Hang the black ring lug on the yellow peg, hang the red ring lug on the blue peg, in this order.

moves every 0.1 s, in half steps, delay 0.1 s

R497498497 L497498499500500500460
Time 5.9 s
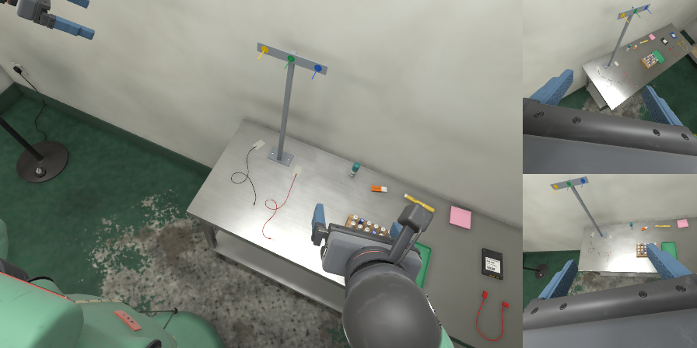C561 R538622301512566574597506478110e582658170 L405624418573564524535494407110e283684397

L506506494503502501460
L518520486508504504460
L539540477513506508460
L556556471519508513460
L567570465522512516478
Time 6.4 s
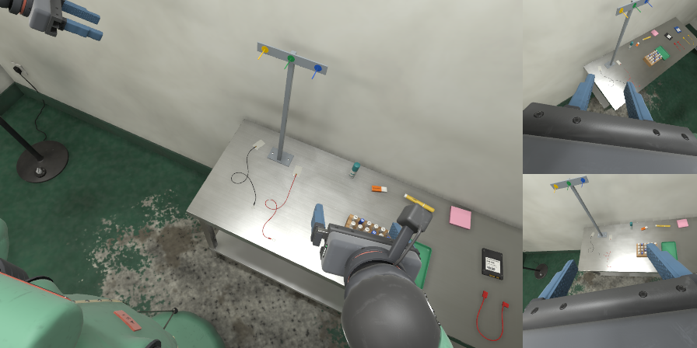C561 R538622301512566574597506478110e582658170 L412632414570566526531504405028e286685399

L568576463523514518500
L568578463523514518500
L568578463525514519500
R497496497 L566576464523514520500
L564574464523516518500
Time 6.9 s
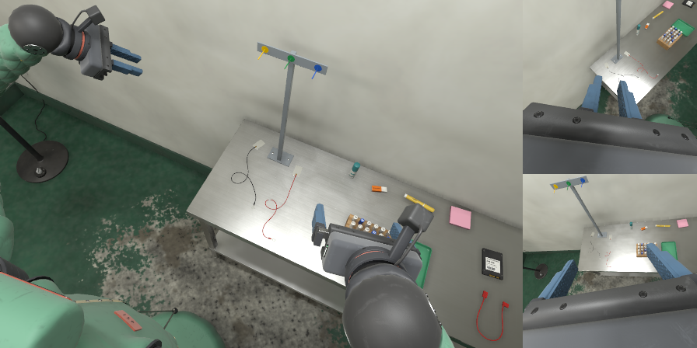C561 R538622301512566574597507478110e582658170 L430652406562571532517528406026e297688404

L563578467523516518500
L563580467523516520500
L561580467522516522500
L561582469522518522500
L560582470522520522500e568512520
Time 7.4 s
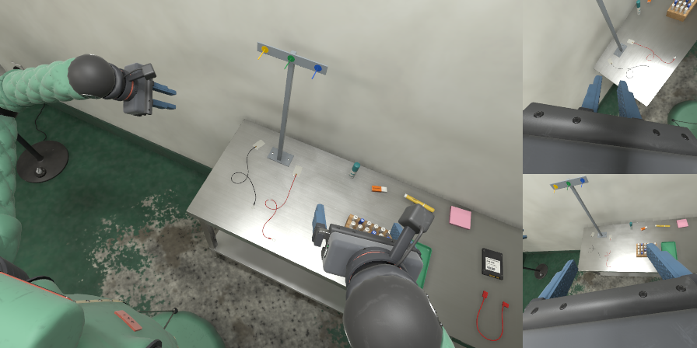C561 R538622301512566574597507478110e582657170 L447673398554575538497548412026e313692411

L560584470522520522500e571514519
L558584471520520523500e573516518
L558586471521522525500e571514517
L556588471521522525500e572516514
L554582474521522525500e576518513
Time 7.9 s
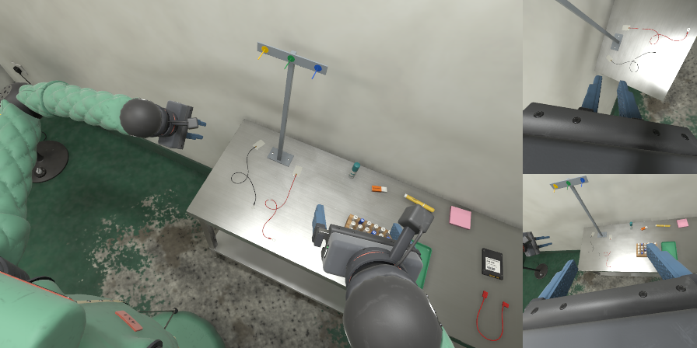C561 R538622301512566574597507478110e582658170 L462694391546578543472559424026e327694414

L553590474519524525500e573522510
L551588477519524527500e575520509
L549588477519526527500e571514506
L546594479519526527500
L544590481518528530500
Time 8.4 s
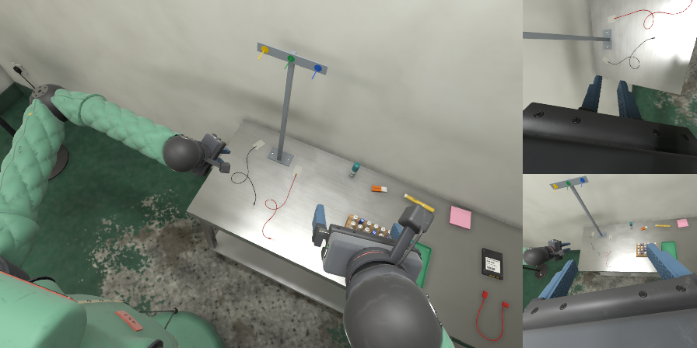C561 R538622301512566574597507478110e582657170 L477720385536580548441560446026e348698417

L544596481518528530500
L543598484516530530500
L539598485517530532500
L534598489517532532500
L531598492517532532500
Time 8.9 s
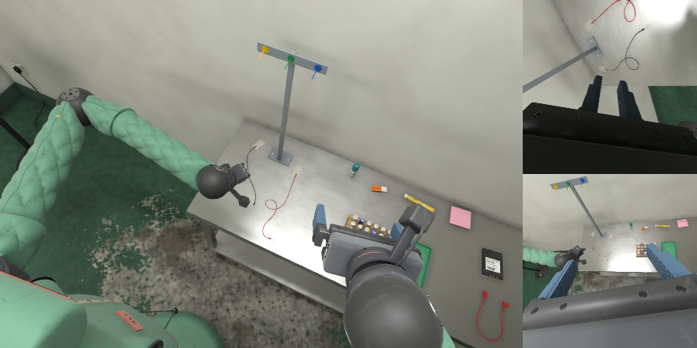C561 R538622301512566574597507478110e581657170 L488743382528581552417547471026e362701417

L528598495515534533500
L524598496513534534500
L518598498513534534500
L515594501511534534500
L509586503510532530500
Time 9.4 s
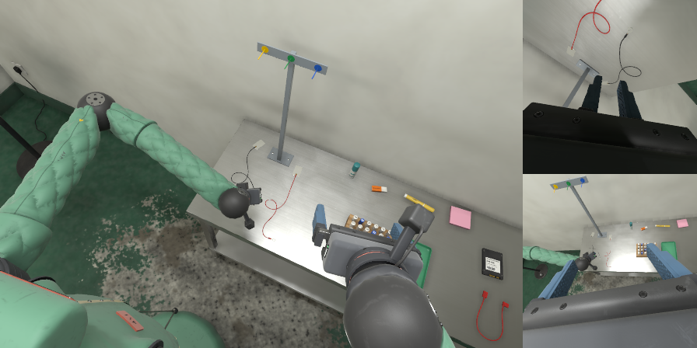C561 R538622301512566574597507478110e581656170 L495772381518581556402518507026e379703414

L506576504509528527500
L501560504507524521500
L499538504502516514500
L499522503501510508500
hold
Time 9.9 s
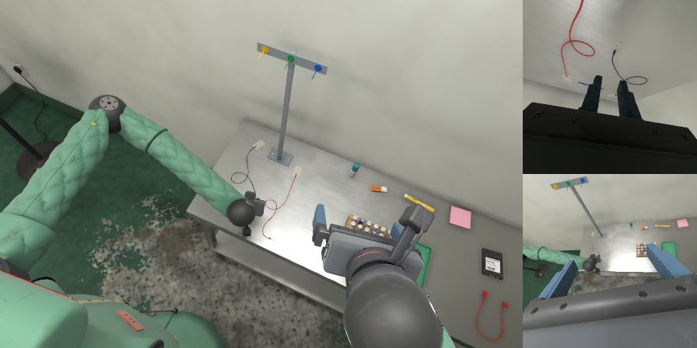C561 R538622301512566574597507478110e581656170 L497786383515581557403500525026e384704413

hold
hold
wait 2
L496496499
L495494497
hold
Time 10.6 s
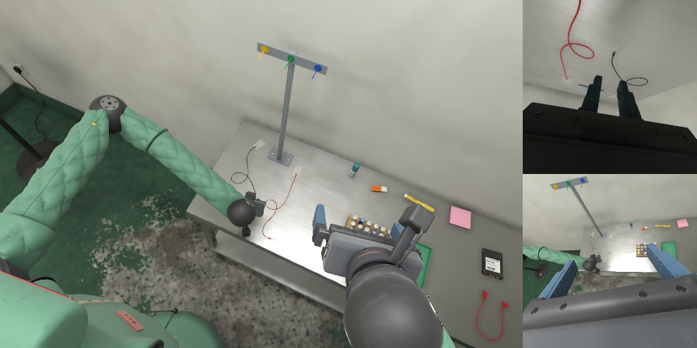C561 R538622301512566574597507478110e581656170 L496786383515581556403500526026e384704413

hold
hold
L499504503
L499510504
L499522509
L501530515
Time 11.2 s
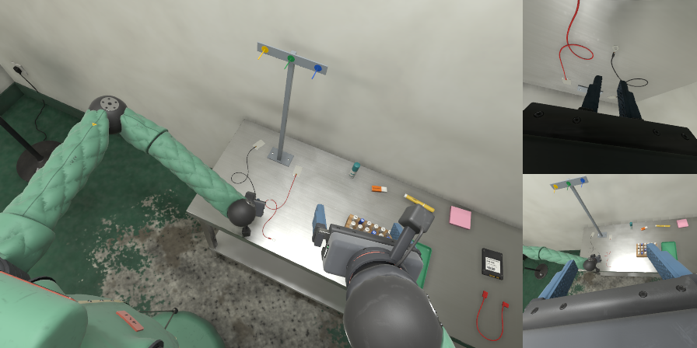C561 R538622301512566574597507478110e581656170 L497788383515581556403500526026e384705413

L502540518502500499500
L502544520
L501546515
L501540515
L501532508
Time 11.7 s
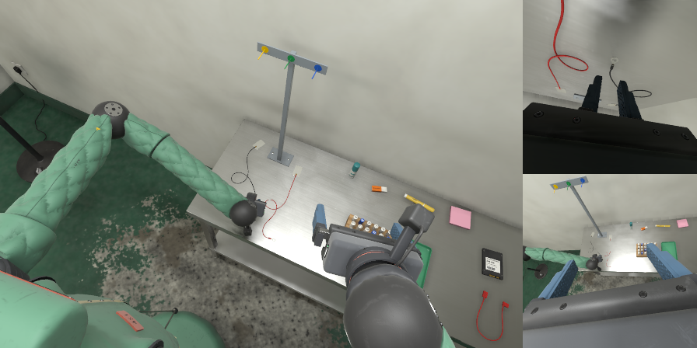C561 R538622301512566574597507478110e581656170 L497800388515581557403500525026e385711412

L499524504
L498516501
L498508501
L498502501
hold
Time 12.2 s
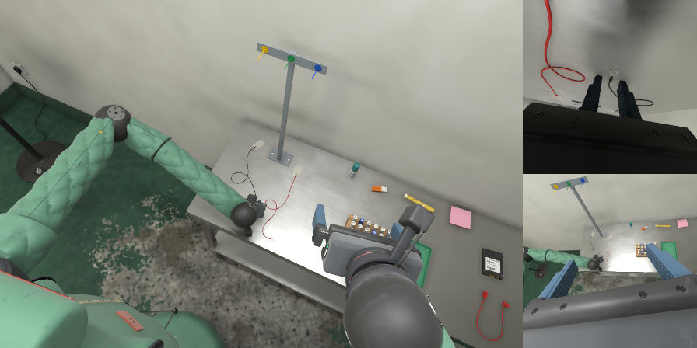C561 R538622301512566574597507478110e581656170 L498804389515581557403500525026e385714412

L497498499
hold
L497498499500500500474
hold
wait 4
L498482501
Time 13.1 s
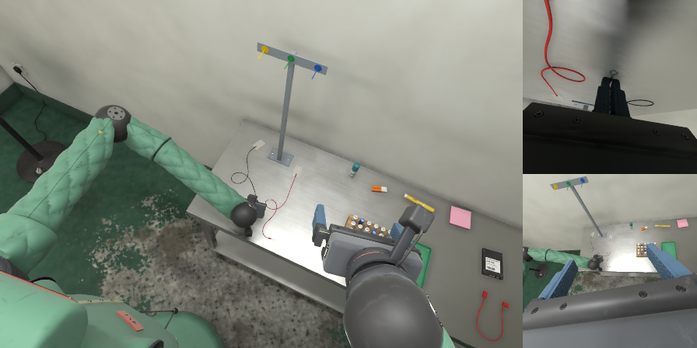C561 R538622301512566574597507478110e581656170 L498804389515581557403500526004e385714412

L496462501499498498500
L497432503499490492500
L494410506499478484500
L494392513498466473500
L492384520498460467500
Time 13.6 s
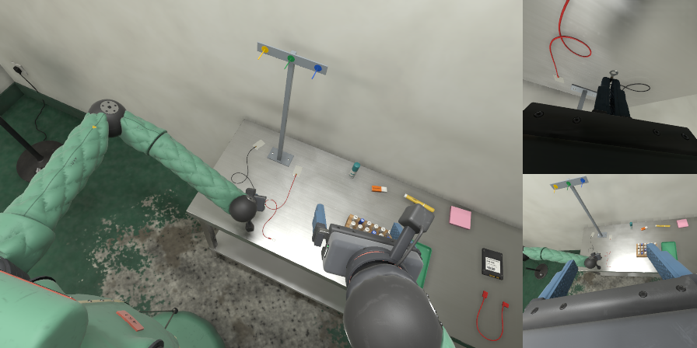C561 R538622301512566574597507478110e581656170 L497790390516580558402508515004e382709413

L491386524496458463500
L490384527496456461500
L487386530496456461500
L487384532497456459500
L487386532497456459500
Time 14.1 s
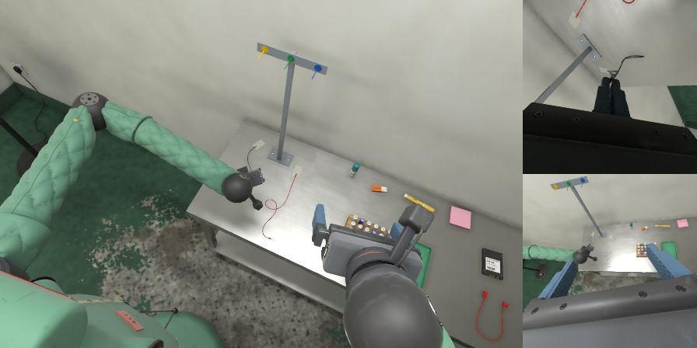C561 R538622301512566574597507478110e581656170 L495758398519576562413543474004e370704416

L487386532496456457500
L485386532496456457500
L487384532498456454500
L487384532497456453500e482464504
L489388531497458453500e485456505
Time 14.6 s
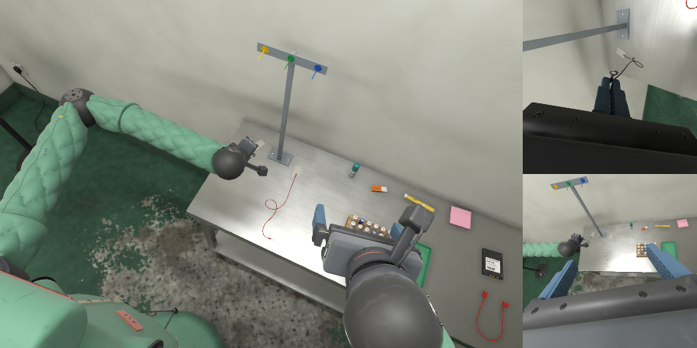C561 R538622301512566574597507478110e581657170 L492732405522571567447566447004e364702417

L490390528496460451500e487448504
L489396525494460449500e486452502
L491392524494462449500
Re506500506 L492396521495462447500e496466499
L496416518495464447500e496468499
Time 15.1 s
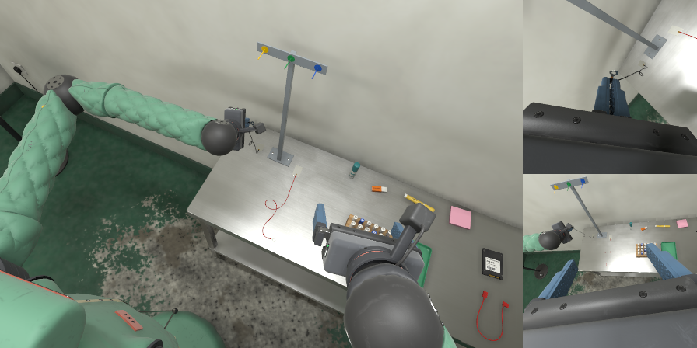C561 R538622301512566574597506478110e582657170 L490703413528562573507575434004e359688417

L497408518495464445500
L499418515493466446500e502480499
L499422517494468443500e499474498
L499432517495470445500
L499438515492470444500e509516501
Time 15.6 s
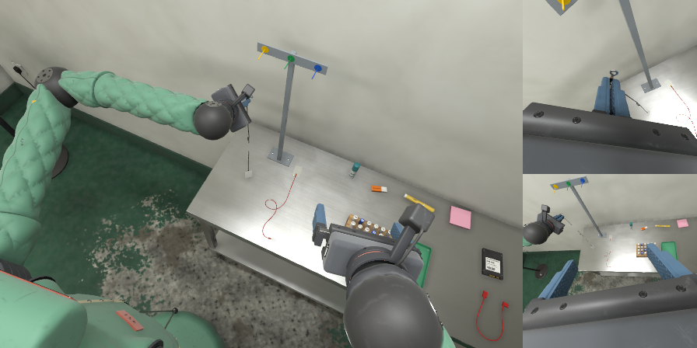C561 R538622301512566574597507478110e581657170 L491684417533552579555557439004e357681417

L503446516491472442500e504500501
L506454517493474441500e500494500
L506466517494478443500
L506466517494480449500
L505476522495484460500
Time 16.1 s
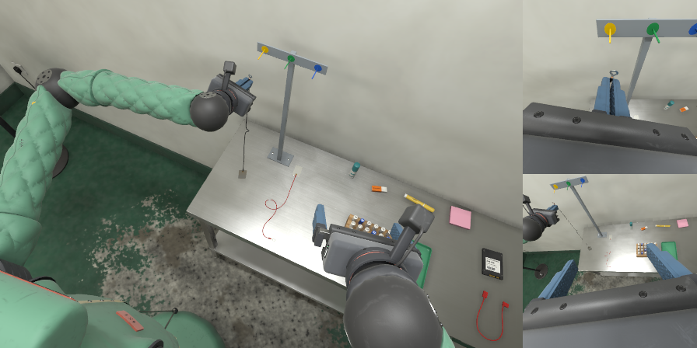C561 R538622301512566574597507478110e581657170 L492673421538541583586517452004e357682417

R496498499 L508482523497490472500
L509490522499496484500
L508492518
L502494512
hold
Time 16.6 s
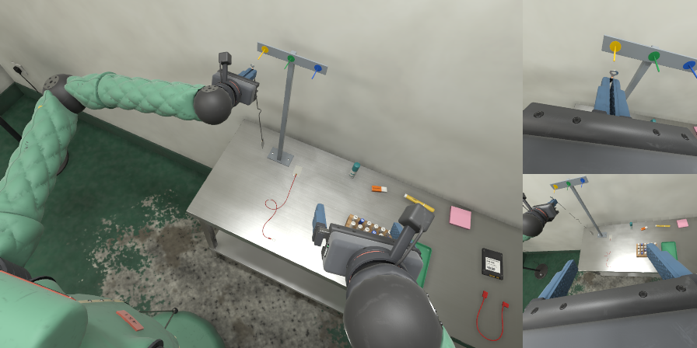C561 R538622301512566574597507478110e581657170 L495670427539536585591500458004e359688417

hold
L497498497
hold
hold
hold
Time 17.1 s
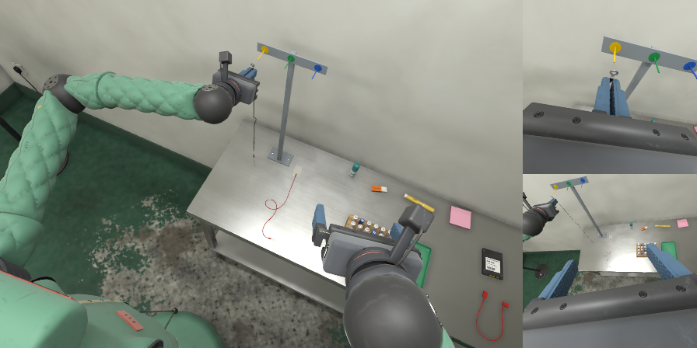C561 R538622301512566574597507478110e581657170 L495670427539536585591500458004e359688417

hold
hold
hold
hold
hold
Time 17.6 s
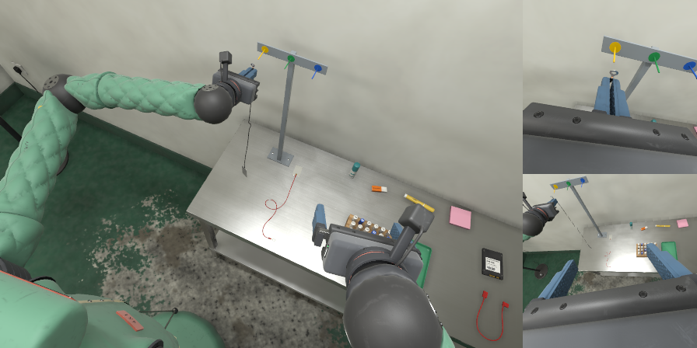C561 R538622301512566574597507478110e581657170 L495670427539536585591500458004e359688417

hold
hold
hold
hold
hold
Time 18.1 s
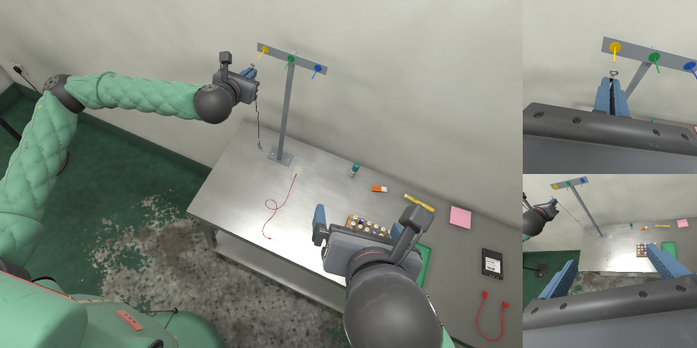C561 R538622301512566574597507478110e581657170 L495670427539536585591500458004e359688417

hold
hold
hold
hold
hold
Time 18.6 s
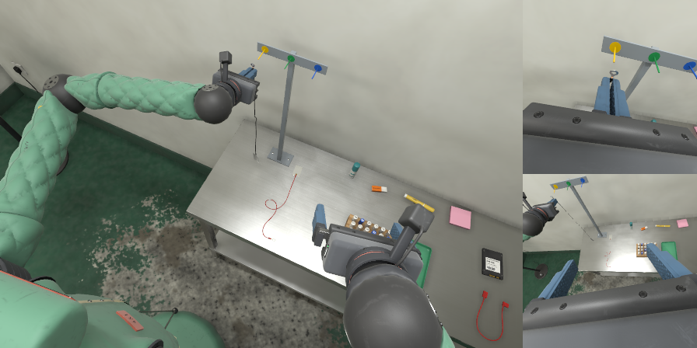C561 R538622301512566574597507478110e581657170 L495670427539536585591500458004e359688417

hold
hold
hold
hold
hold
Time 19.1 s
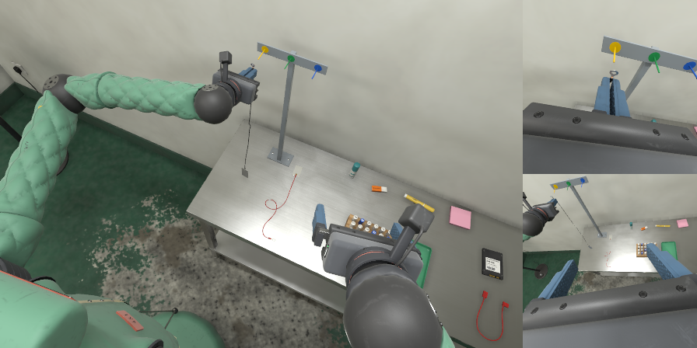C561 R538622301512566574597507478110e581657170 L495670427539536585591500458004e359688417

hold
hold
hold
hold
hold
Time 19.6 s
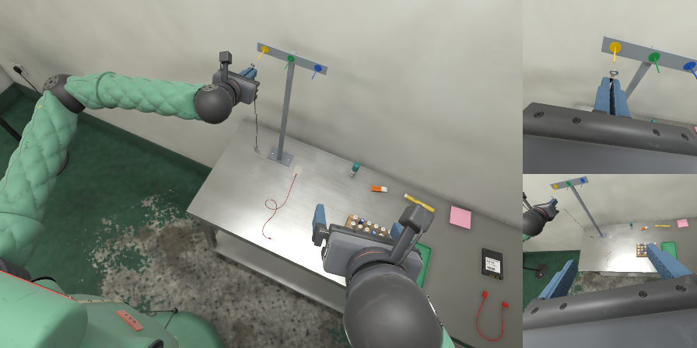C561 R538622301512566574597507478110e581657170 L495670427539536585591500458004e359688417

hold
hold
hold
hold
hold
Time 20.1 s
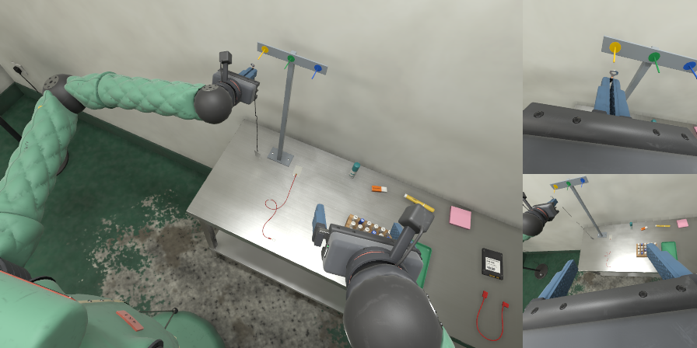C561 R538622301512566574597507478110e581657170 L495670427539536585591500458004e359688417

hold
hold
hold
hold
L499500503
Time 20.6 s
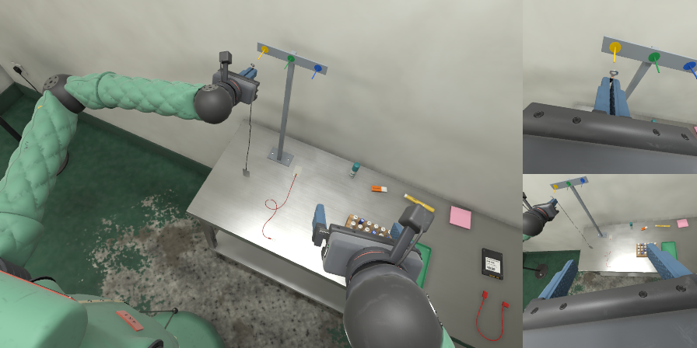C561 R538622301512566574597507478110e581657170 L495670427539536585591500458004e359688417

L500504506
L504508513
L506508519
L507506521
L506502519
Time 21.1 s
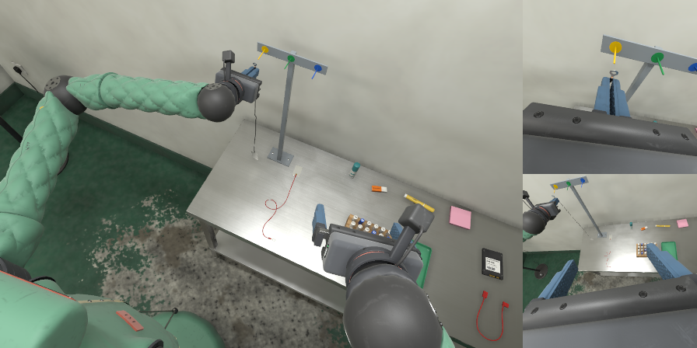C561 R538622301512566574597507478110e581657170 L497672431539536585591500458004e359689417

L504498513
L501496508
hold
hold
hold
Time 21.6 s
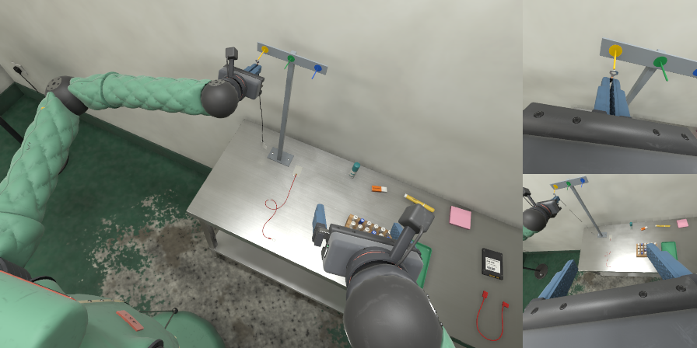C561 R538622301512566574597507478110e581657170 L498673433539536585591500458004e360690417

hold
hold
hold
hold
hold
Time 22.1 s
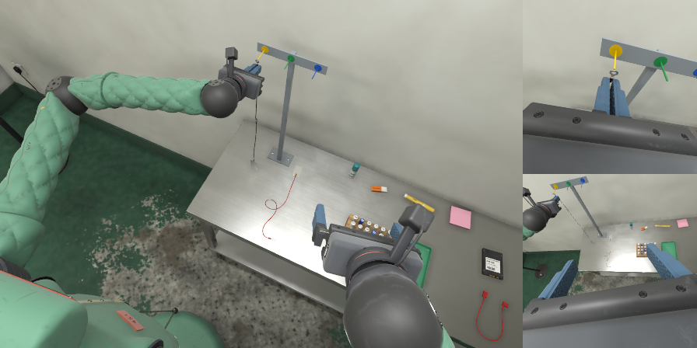C561 R538622301512566574597507478110e581657170 L498673434539536585591500458004e360690417

hold
hold
hold
hold
hold
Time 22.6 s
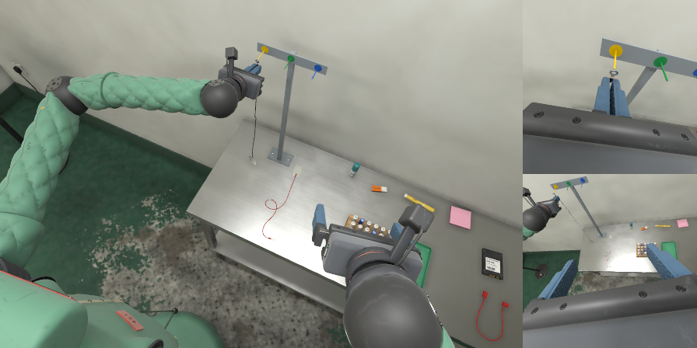C561 R538622301512566574597507478110e581657170 L498673433539536585591500458004e360690417

hold
hold
hold
hold
hold
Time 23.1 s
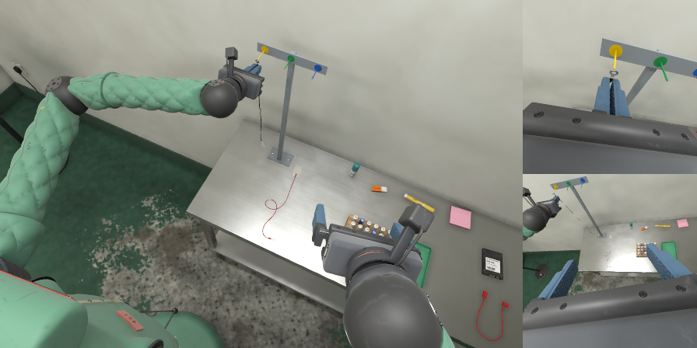C561 R538622301512566574597507478110e581657170 L498673433539536585591500458004e360690417

hold
hold
hold
hold
hold
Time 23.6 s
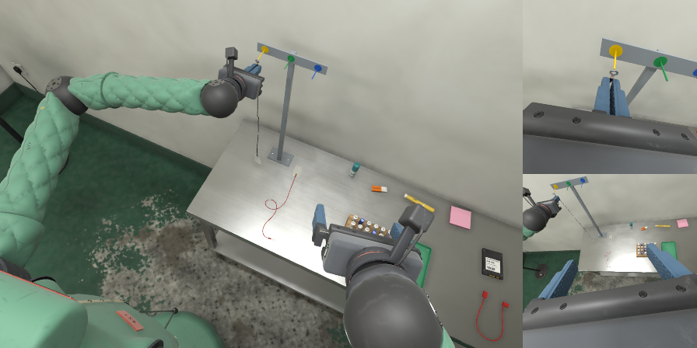C561 R538622301512566574597507478110e581657170 L498673433539536585591500458004e360690417

hold
hold
hold
hold
hold
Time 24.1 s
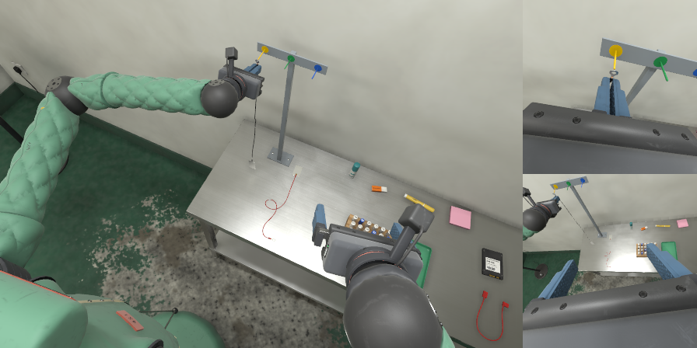C561 R538622301512566574597507478110e581657170 L498673433539536585591500458004e360690417

hold
hold
hold
hold
hold
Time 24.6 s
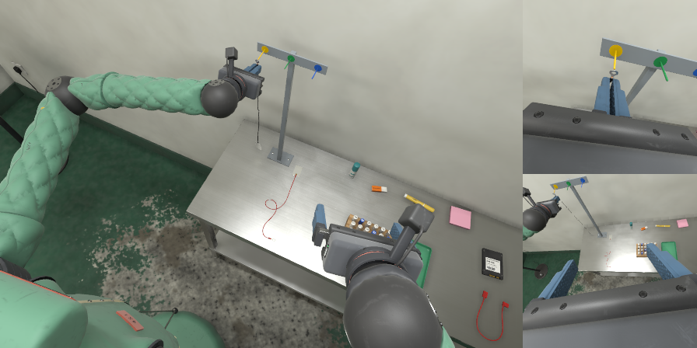C561 R538622301512566574597507478110e581657170 L498673433539536585591500458004e360690417

hold
L498496501
L499496503
L501496504
L502496506
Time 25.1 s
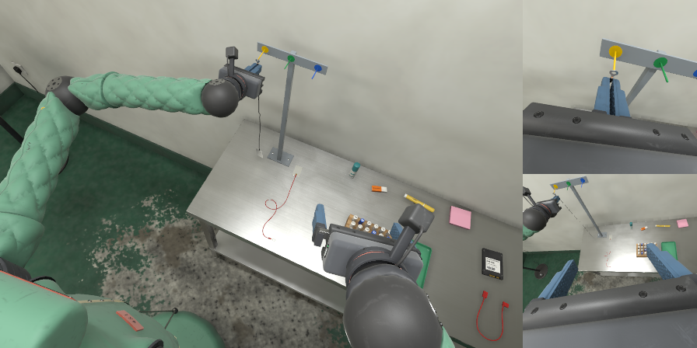C561 R538622301512566574597507478110e581657170 L499672434539536585591500458004e360690417

L501498508
L501498510
L502498512
L505496515
L506496517
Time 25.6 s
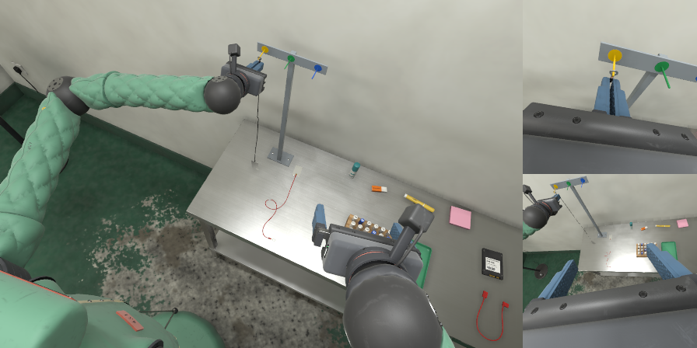C561 R538622301512566574597507478110e581657170 L500673437539536585591500458004e361690417

L506498519e506498500
L503498516
L501496510
L499498504
hold
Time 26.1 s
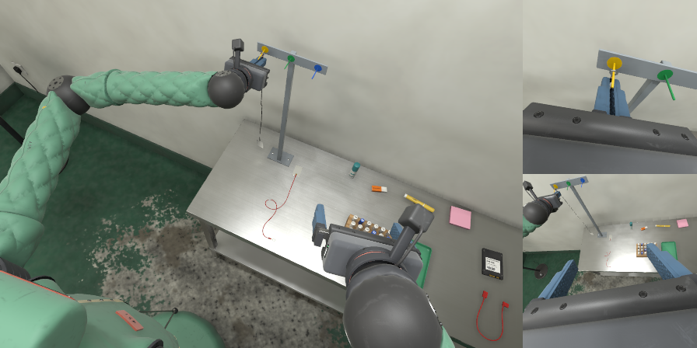C561 R538622301512566574597507478110e582657170 L502673441539536585591500458004e361689417

hold
hold
hold
hold
hold
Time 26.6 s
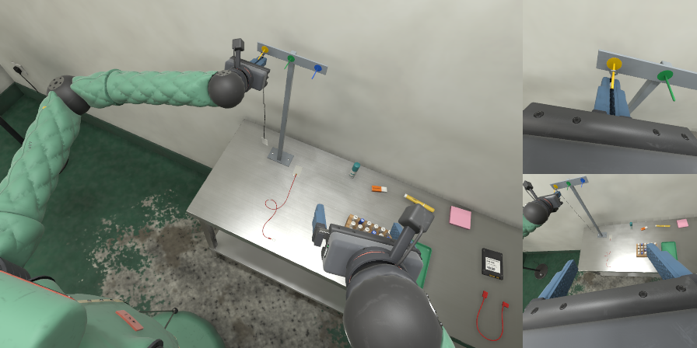C561 R538622301512566574597507478110e582657170 L502673441539536585591500458004e361689417

hold
hold
hold
hold
hold
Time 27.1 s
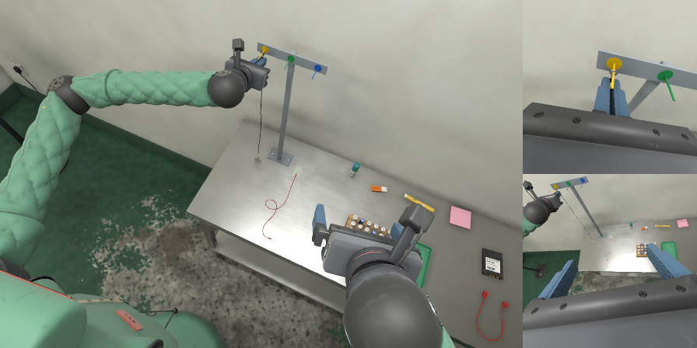C561 R538622301512566574597507478110e582657170 L502673441539536585591500458004e361689417

hold
hold
hold
hold
hold
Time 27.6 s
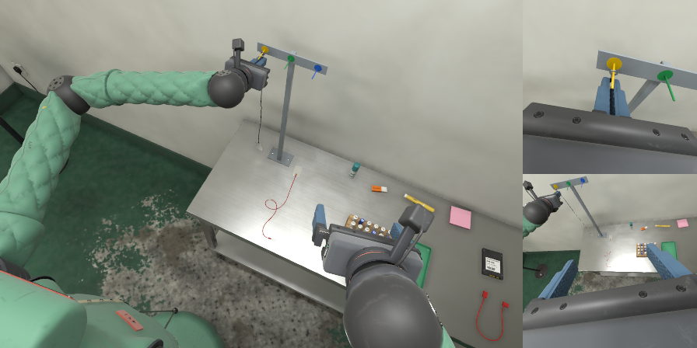C561 R538622301512566574597507478110e582657170 L502673441539536585591500458004e361689417

hold
hold
hold
hold
hold
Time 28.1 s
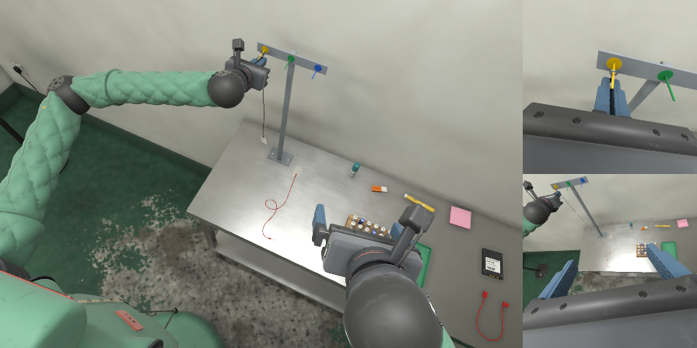C561 R538622301512566574597507478110e582657170 L502673441539536585591500458004e361689417

hold
hold
hold
hold
hold
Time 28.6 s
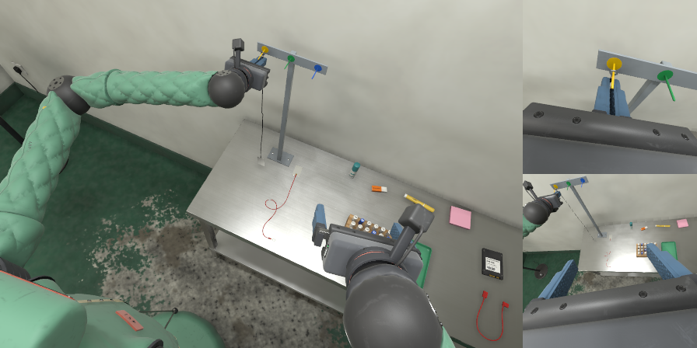C561 R538622301512566574597507478110e582657170 L502673441539536585591500458004e361689417

hold
hold
hold
hold
hold
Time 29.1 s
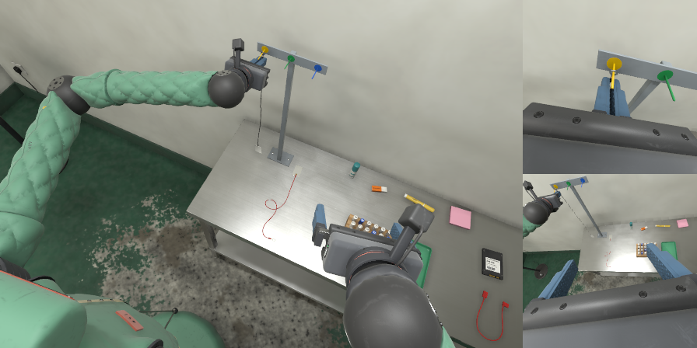C561 R538622301512566574597507478110e582657170 L502673441539536585591500458004e361689417

hold
hold
hold
hold
hold
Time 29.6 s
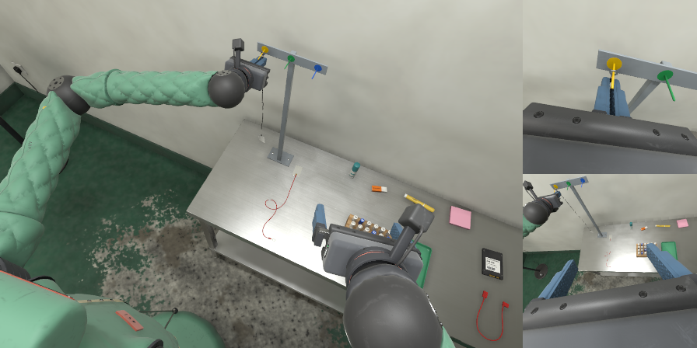C561 R538622301512566574597507478110e582657170 L502673441539536585591500458004e361689417

hold
hold
hold
hold
hold
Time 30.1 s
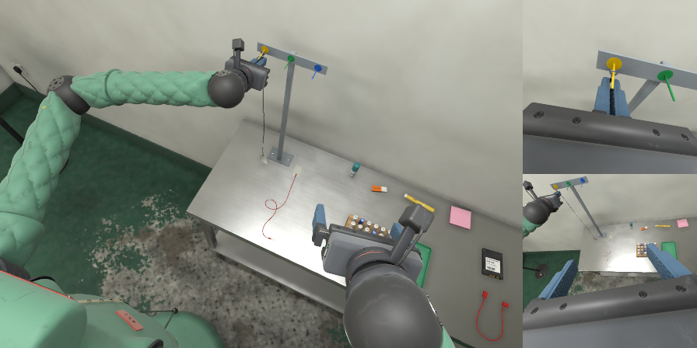C561 R538622301512566574597507478110e582657170 L502673441539536585591500458004e361689417

hold
hold
hold
hold
hold
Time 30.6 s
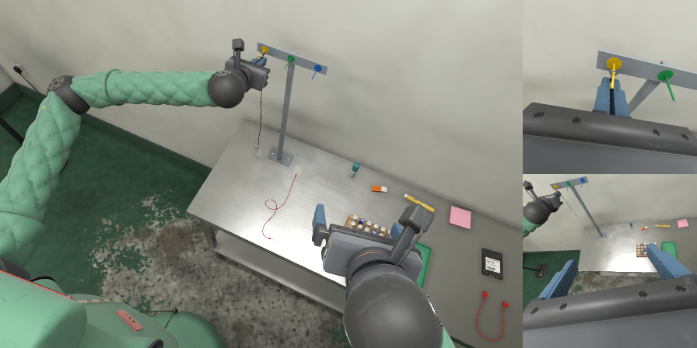C561 R538622301512566574597507478110e582657170 L502673441539536585591500458004e361689417

hold
hold
hold
hold
hold
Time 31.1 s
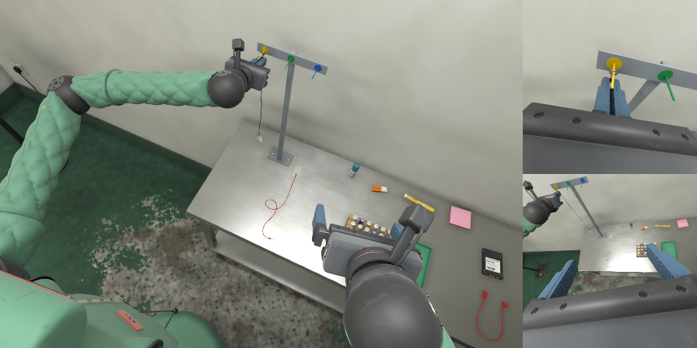C561 R538622301512566574597507478110e582657170 L502673441539536585591500458004e361689417

hold
hold
hold
hold
hold
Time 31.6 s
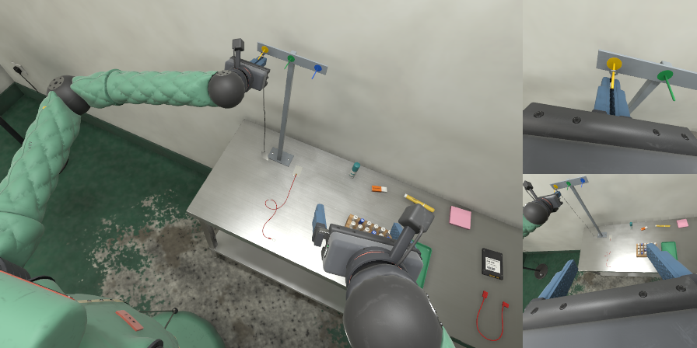C561 R538622301512566574597507478110e582657170 L502673441539536585591500458004e361689417

hold
hold
hold
hold
hold
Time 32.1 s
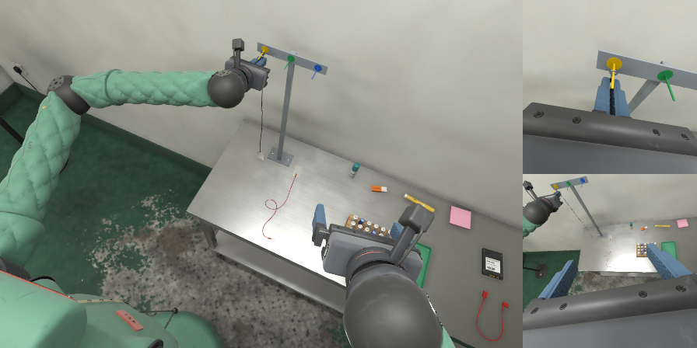C561 R538622301512566574597507478110e582657170 L502673441539536585591500458004e361689417

hold
hold
hold
hold
hold
